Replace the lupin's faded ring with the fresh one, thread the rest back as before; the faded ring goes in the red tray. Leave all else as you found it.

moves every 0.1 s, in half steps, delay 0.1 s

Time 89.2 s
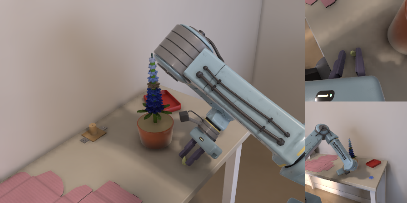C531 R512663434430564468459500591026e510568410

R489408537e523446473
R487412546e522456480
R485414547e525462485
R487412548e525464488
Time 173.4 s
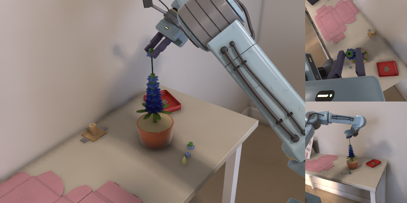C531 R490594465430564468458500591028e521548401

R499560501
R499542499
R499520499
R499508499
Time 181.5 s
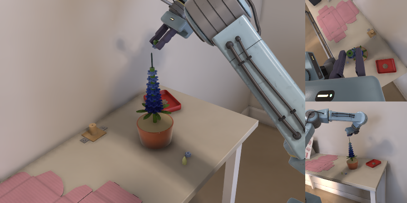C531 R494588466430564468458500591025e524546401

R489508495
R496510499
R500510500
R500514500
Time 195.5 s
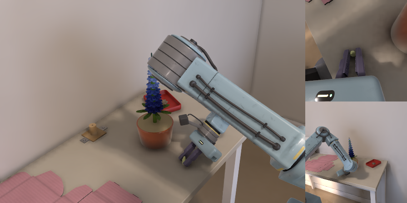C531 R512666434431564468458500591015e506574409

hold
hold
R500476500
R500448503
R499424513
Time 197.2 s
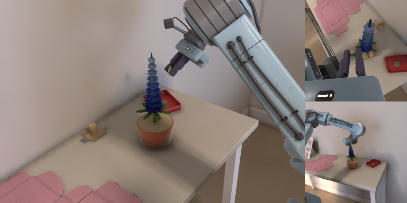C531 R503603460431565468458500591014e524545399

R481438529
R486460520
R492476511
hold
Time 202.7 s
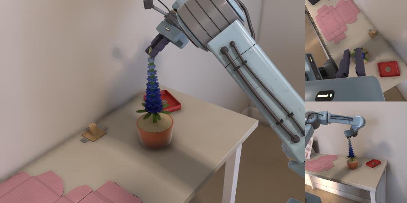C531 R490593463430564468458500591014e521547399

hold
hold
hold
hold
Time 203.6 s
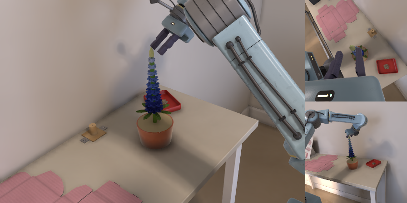C531 R495589467430564468458500591040e524546401

R560438530
R547448526
R532466519
R519480510
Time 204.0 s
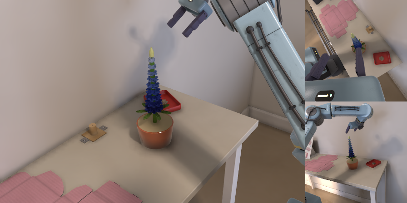C531 R506578473431565468458500591072e536542407

R509490503
hold
hold
hold
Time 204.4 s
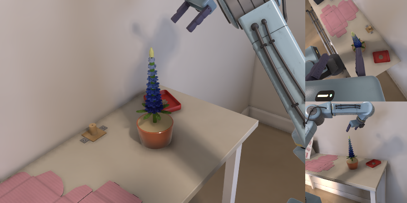C531 R509575474431565468458500591072e539541409

hold
hold
hold
hold
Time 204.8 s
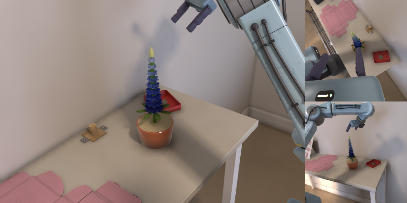C531 R509575474431565468458500591072e539541409

hold
hold
hold
hold
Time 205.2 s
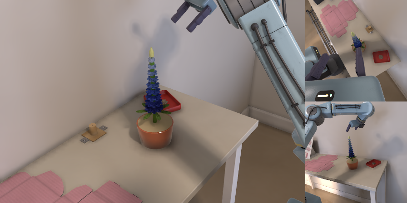C531 R509575474431565468458500591072e539541409

done
